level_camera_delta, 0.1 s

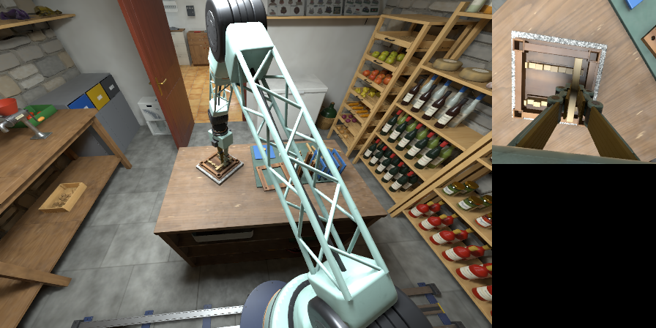R -144 780 756, 0 100 0, 76 0 -64, 15. Base. Head -5 47. Camera 1707, 0 73 69, 100 0 0

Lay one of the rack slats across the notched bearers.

R500504500500500500485 B500500500 E500500
